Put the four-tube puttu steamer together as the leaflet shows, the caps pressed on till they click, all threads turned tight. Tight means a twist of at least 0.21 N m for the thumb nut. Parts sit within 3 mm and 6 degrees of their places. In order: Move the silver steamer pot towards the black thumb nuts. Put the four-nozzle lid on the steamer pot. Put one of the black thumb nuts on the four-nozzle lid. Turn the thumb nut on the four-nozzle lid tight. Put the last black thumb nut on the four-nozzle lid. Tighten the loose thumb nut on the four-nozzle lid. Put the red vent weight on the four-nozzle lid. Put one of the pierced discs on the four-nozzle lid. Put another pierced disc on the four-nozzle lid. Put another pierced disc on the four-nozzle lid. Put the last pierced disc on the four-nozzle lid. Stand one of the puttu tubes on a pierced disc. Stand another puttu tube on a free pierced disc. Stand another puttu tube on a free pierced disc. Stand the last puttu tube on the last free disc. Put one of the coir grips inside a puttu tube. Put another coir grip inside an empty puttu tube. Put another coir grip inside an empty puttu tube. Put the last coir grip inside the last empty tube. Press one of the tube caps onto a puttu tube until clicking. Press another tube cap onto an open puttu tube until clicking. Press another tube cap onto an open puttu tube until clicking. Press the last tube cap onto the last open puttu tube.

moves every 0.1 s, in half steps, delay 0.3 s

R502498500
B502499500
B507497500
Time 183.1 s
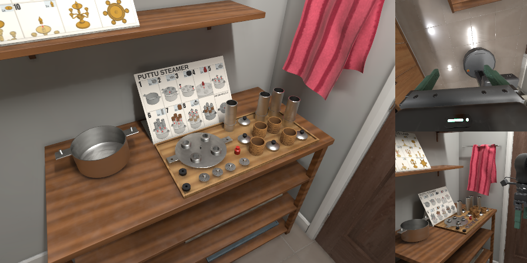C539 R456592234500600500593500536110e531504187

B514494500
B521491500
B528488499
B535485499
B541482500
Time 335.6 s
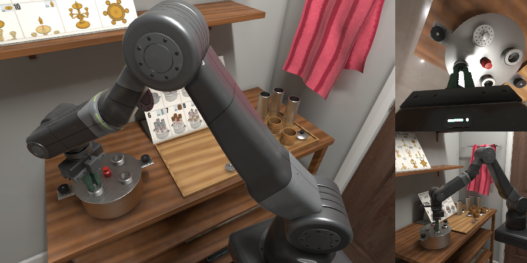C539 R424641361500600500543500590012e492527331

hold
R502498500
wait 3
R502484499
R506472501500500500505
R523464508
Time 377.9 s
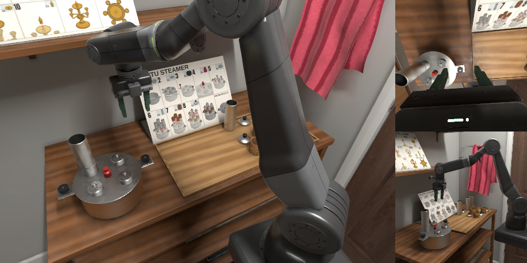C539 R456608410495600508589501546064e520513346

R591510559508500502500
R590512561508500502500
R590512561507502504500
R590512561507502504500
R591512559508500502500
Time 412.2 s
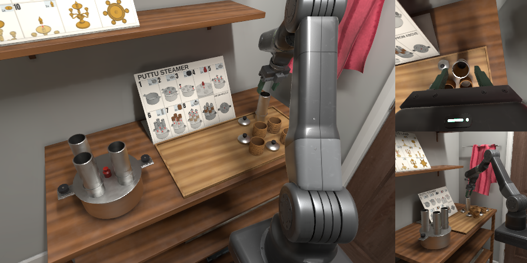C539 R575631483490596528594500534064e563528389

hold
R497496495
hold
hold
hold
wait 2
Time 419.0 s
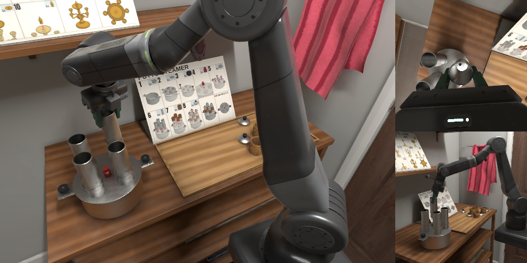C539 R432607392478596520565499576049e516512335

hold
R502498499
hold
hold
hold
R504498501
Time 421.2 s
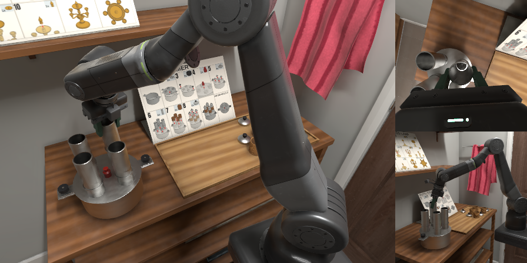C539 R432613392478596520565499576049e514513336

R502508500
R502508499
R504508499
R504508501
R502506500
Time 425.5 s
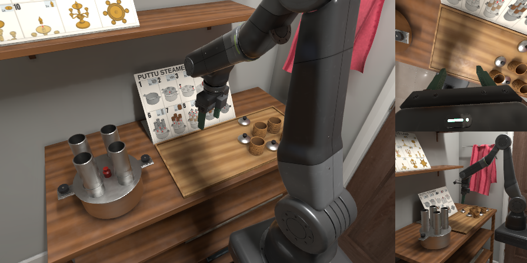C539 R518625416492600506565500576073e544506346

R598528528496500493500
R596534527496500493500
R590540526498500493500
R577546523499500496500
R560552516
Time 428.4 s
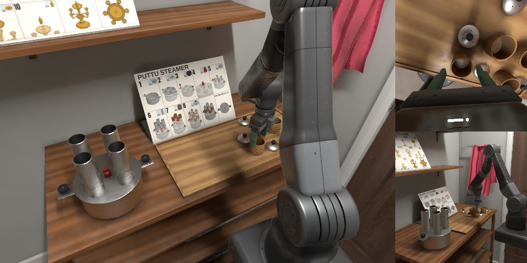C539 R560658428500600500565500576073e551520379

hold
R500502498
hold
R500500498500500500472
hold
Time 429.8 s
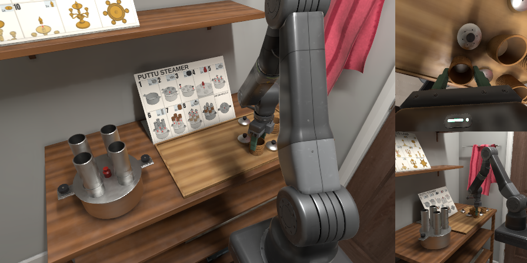C539 R560662428500600500565500576058e550523383

R462434485
R441430480
R426434474
R416440472
R413446469
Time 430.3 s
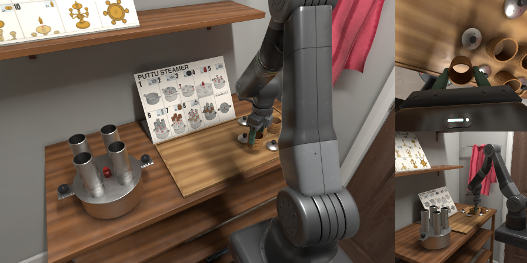C539 R554650426500600500565500576058e548515370

R409452468
R407456467
R407458469
R407458469
R407460469
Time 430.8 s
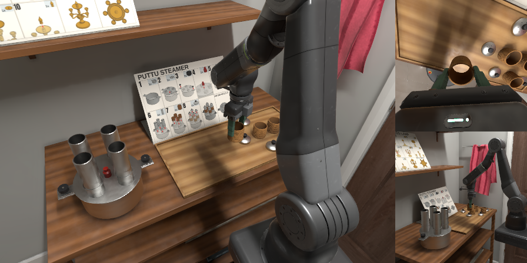C539 R530635419500600500565499576058e542509354

R405460469
R405460467
R407458467
R407460469
R407460469
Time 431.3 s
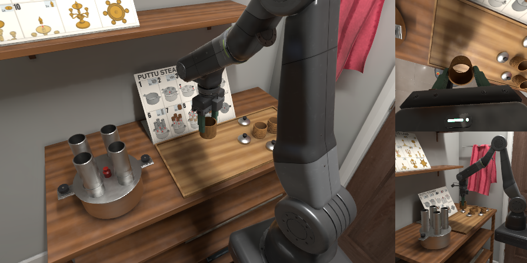C539 R504623410500600500565499576058e536507345

R407460469
R407460467
R407460467
R409458468
R408458470
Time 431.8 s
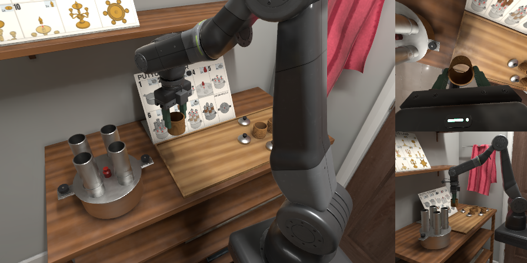C539 R478612402500600500565499576058e529508341

R408460470
R409462468
R409460468
R407462469
R407466469
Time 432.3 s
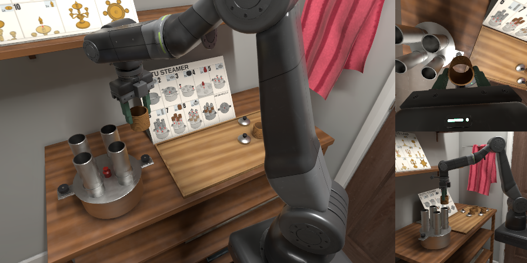C539 R449600392500600500565500576058e518512339

R409472468
R413478469
R424492474
R441506480
R462524487
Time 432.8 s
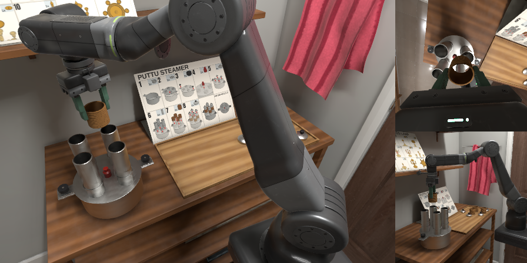C539 R422592384500600500565500576058e502520338

R480536491
R491536494
R499528498
R504514499500500500500
hold
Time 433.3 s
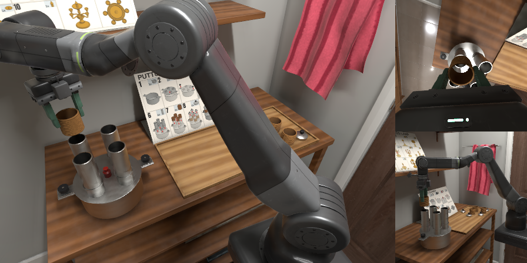C539 R412599380500600500565500576058e494527338

hold
hold
hold
hold
R504498499
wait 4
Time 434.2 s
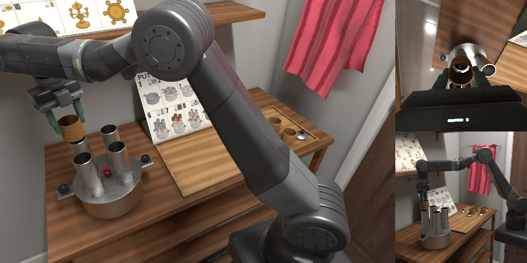C539 R412601380500600500565500576058e494527338

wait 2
R506502499
R506508499
R506512499
R504516499
R502516499
R502516499
R502524499
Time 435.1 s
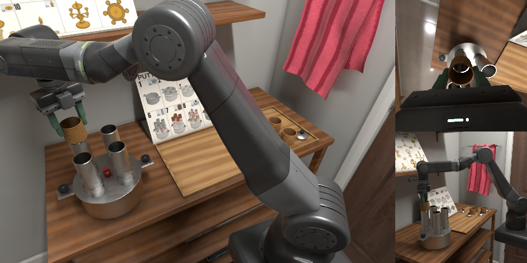C539 R413604381500600500565500576058e494527339

R502538499
R502560499
R502576499
R502572499
R502560499
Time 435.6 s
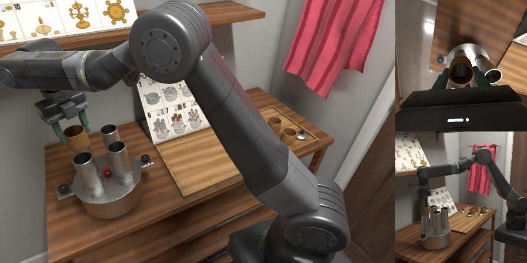C539 R413614380500600500565500576058e491529339

R504540499
R502520499
R502506499
hold
hold
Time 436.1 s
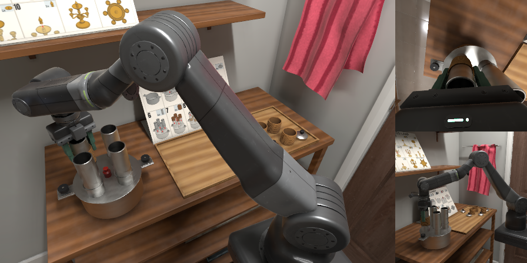C539 R413629380500600500565500576058e488532340

R504500499500500500511
hold
hold
hold
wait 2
R502482500
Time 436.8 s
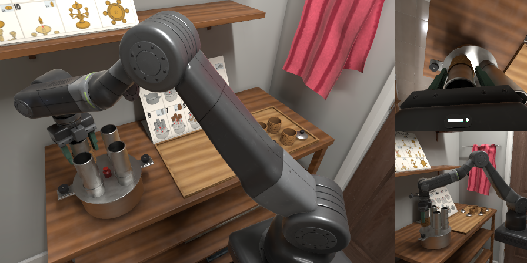C539 R413629380500600500565500576069e488532340

R502464500
R502438499
R504416499
R516412504
R532424512500500500505
R558446526
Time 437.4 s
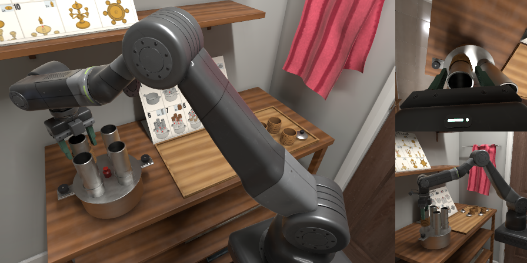C539 R413619381500600500565500576069e491529339

R583470538
R596488546500498500500
R598498544500496498500
R598502544500496498500
R600504547500494500500
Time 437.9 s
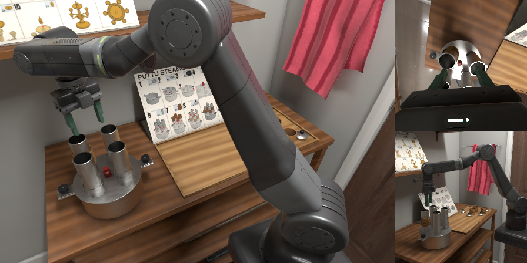C539 R427604387500600500564500576072e505519341

R602508547500494500500
R600510545500494500500
R598510544500494498500
R598512544500496498500
R598514546500496500500
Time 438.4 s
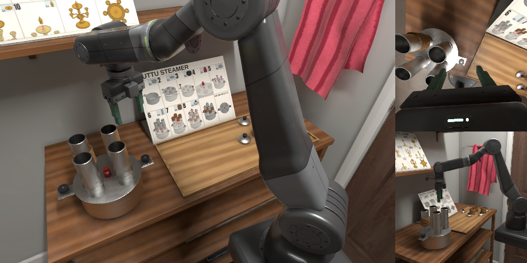C539 R454606400500600500560500580074e520512343

R598516546500494500500
R598518544502494499500
R598520544502494499500
R598520544500494500500
R596522544500494500500
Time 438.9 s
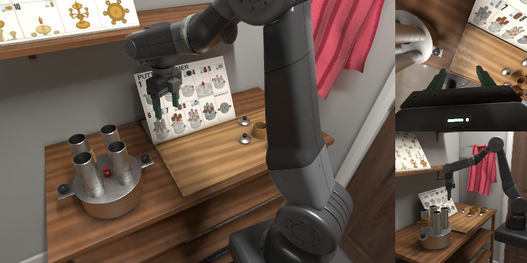C539 R484611414500600500556500583074e531509347

R596526544
R594528545502496499500
R595528543500494498500
R595530543500494498500
R595532543502494500500
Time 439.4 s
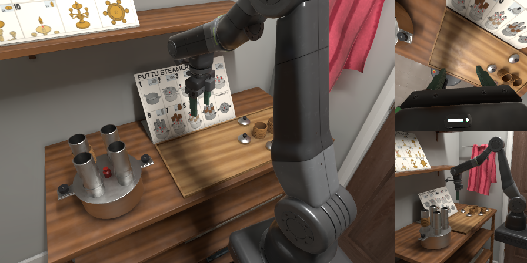C539 R508617426500600500552501585074e538510354

R593532543502494500500
R593534543500494498500
R593536543500494498500
R591536540
R589538540502496499500
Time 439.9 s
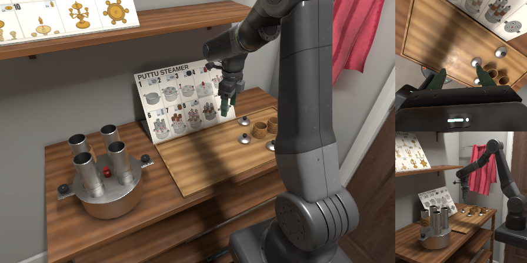C539 R534626438499600500547500588074e544513366

R585540539
R580540536500498500500
R565538530
R546538521
R526542510
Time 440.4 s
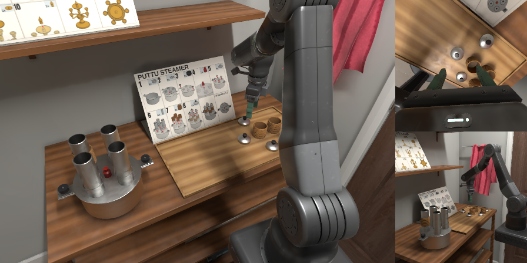C539 R558637450500600500543500590074e553521380

R512546503
R502540499
R500530498
R499514498
R499502498
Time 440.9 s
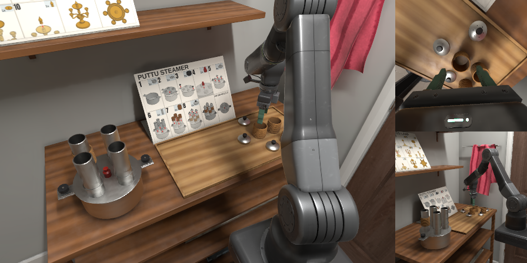C539 R568651454500600500543500590074e556527389

hold
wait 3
R499500498
R497500497
hold
hold
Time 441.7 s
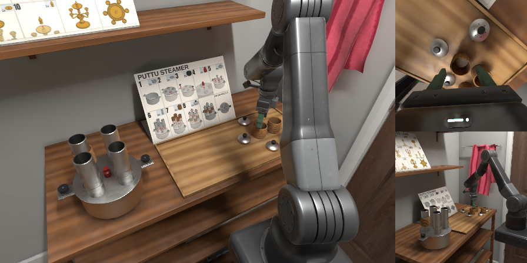C539 R568653454500600500543500590074e556528390

hold
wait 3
R500510498
R501522496
R501530496
R500534498
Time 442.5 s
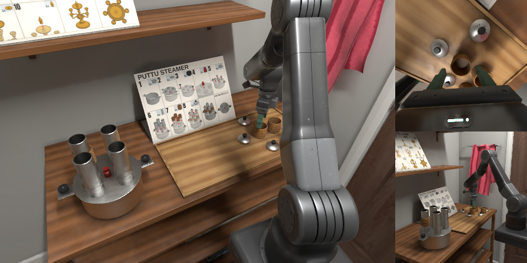C539 R567654454500600500543500590074e556529390

R500530498
R500520498
R499510498
hold
hold
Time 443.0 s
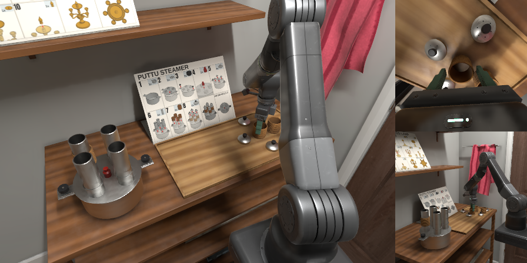C539 R568662454500600500543500590074e555533395

R500498498500500500471
hold
hold
hold
hold
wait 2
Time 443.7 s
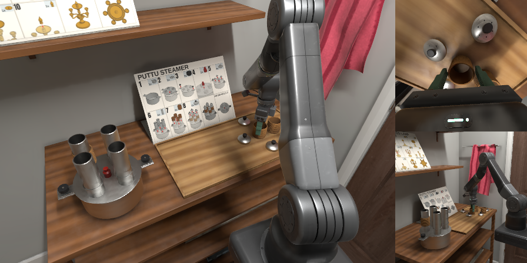C539 R568662454500600500543500590058e555533395

hold
R499484498
R495466497
R482446488
R467434476
R447432463
R431436453
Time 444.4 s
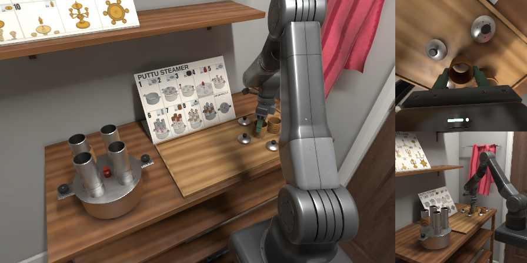C539 R566656453500600500543500590057e555529391

R422442446
R418450446500500500500
R416456445
R417458443
R417460441
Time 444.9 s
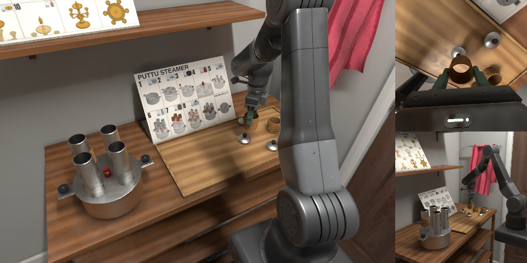C539 R547639441500600500543500590057e547517373

R415460443
R415462443
R415462443
R415462443
R415462443
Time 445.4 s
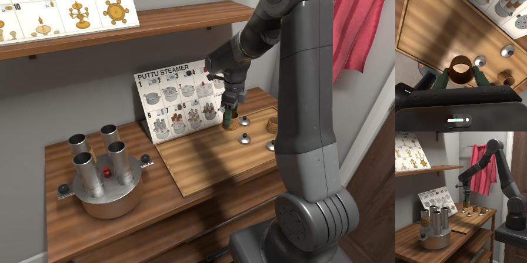C539 R524628425501600500543499590057e541510356

R415462443
R415462445
R415462445
R415462445
R415462443
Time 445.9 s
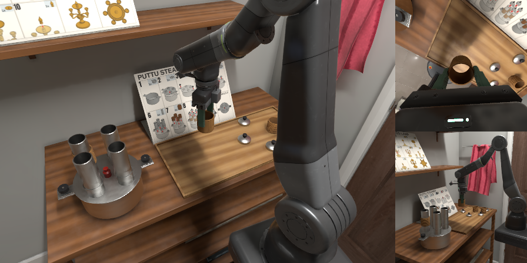C539 R502619411501600500543499590057e537506343

R415462443
R415462445
R415462445
R415462445
R417462443
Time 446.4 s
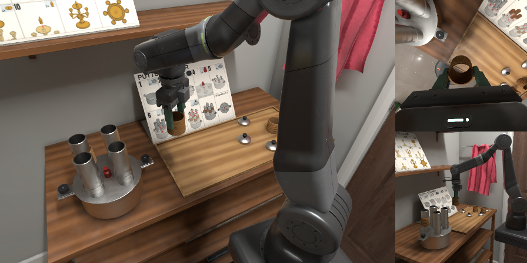C539 R479609396501600500543499590057e534506336

R417464443
R415464445
R415466445
R417468443
R417474443
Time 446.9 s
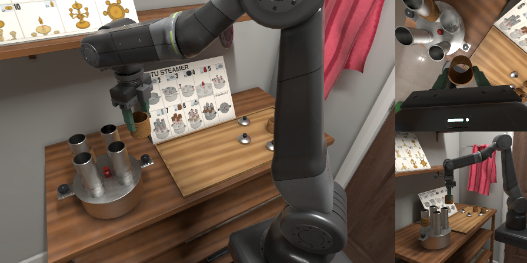C539 R455598380501600500543499590057e526508332

R420482446
R431494455
R445508462
R465526475
R481536485
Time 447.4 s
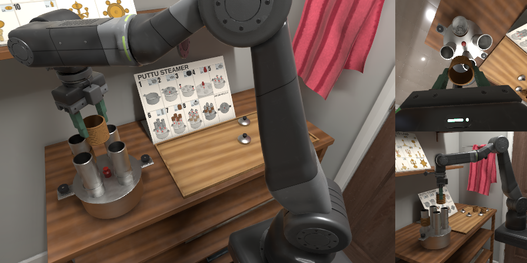C539 R429592364501600500543499590057e513513329

R493536494
R499530498
R502516499
hold
hold
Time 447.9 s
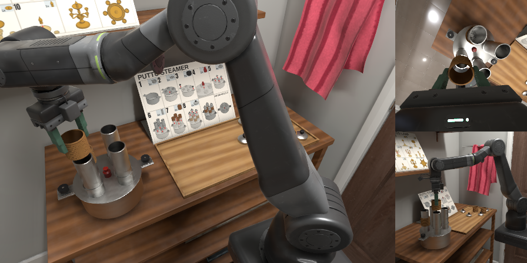C539 R424600360500600500543500590057e507516328

hold
hold
hold
R504498501
R506500501
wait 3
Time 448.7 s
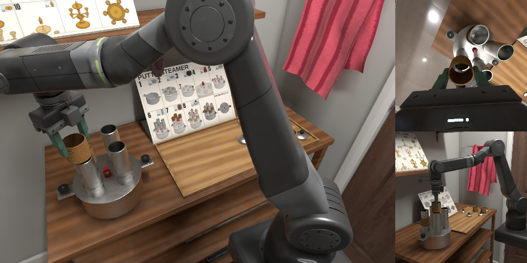C539 R424601360500600500543500590057e507516328

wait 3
R501500502
R503504505
R503510503
R504514501
R502514499
R502516499
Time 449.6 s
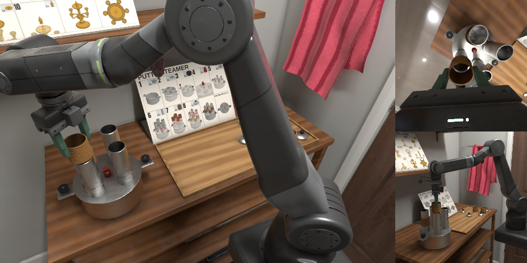C539 R424603361500600500543500590057e506516328

R502526500
R502538500
R502560500
R502576500
R502574500
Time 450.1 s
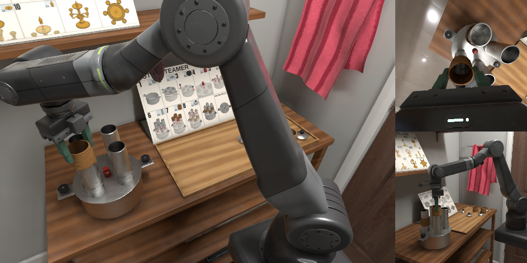C539 R424612361500600500543500590057e504517329

R504562501
R504540499
R502520499
R502506500
hold
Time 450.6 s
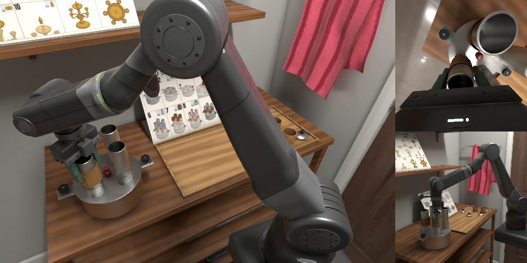C539 R424628361500600500543500590057e498522330

hold
R502500500500500500511
hold
hold
hold
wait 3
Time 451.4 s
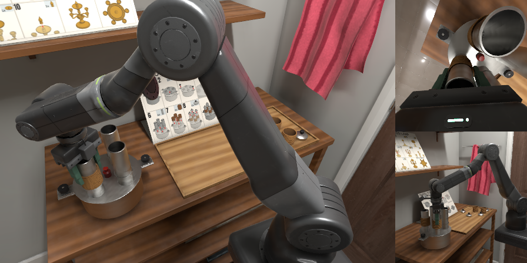C539 R424629361500600500543500590068e497522330

hold
R502484499
R502466499
R502440499
R504418501
R513414505
R527424515500500498505
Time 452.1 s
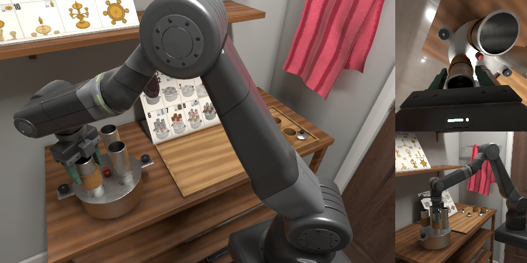C539 R424624361500600500543500590068e500520330

R552446531
R573468546
R586486553
R590496554500502500500
R592502555
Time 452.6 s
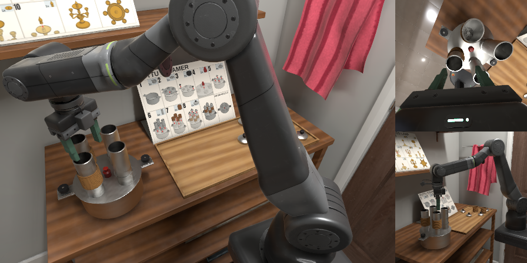C539 R434604368501600500543500590073e513513330

R593504557
R591506557502502500500
R591506557
R591508557500504500500
R591510557
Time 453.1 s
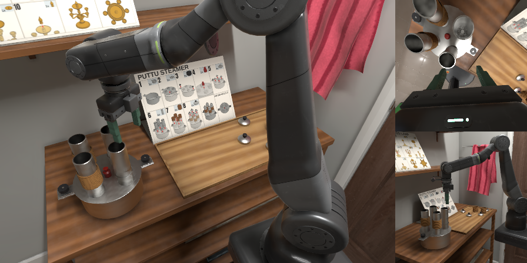C539 R457605382500600500544500590073e527507333

R589510556500502498500
R592512555502502499500
R592514555
R589514556500502500500
R589516556500504498500
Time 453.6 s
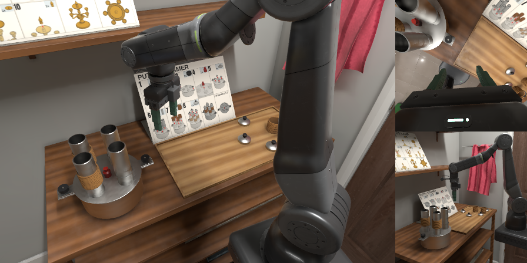C539 R482608397500600500546500589073e537505337

R589518556
R590520554500502498500
R587522556500504500500
R587522556
R587522556502502499500
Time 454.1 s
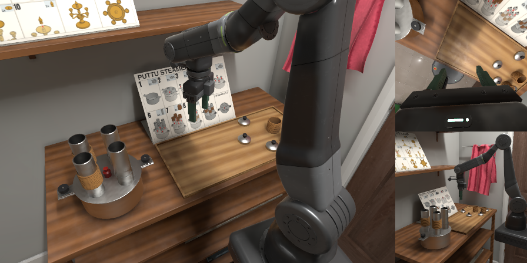C539 R509613414500600500548500587073e542506343

R588524554502502499500
R588526554
R587528556500504498500
R585528555
R586530553
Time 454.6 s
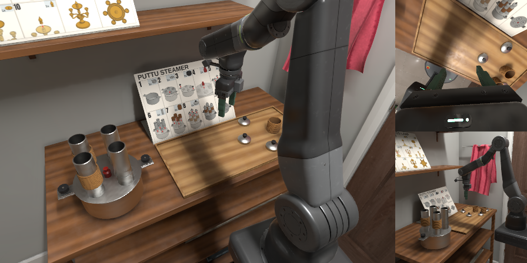C539 R531619428500600500550500586073e546508355

R586530553502502500500
R584532553502504500500
R584532553
R584534553500502498500
R584534551
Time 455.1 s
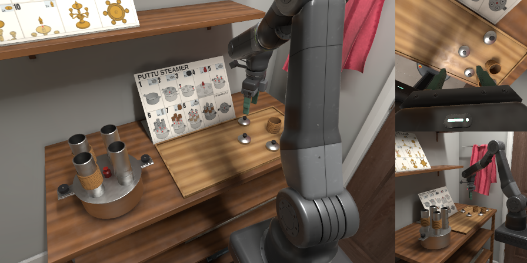C539 R555628444499600500553500585073e552515371

R579534548
R570534541
R556534534
R541536524
R523540514
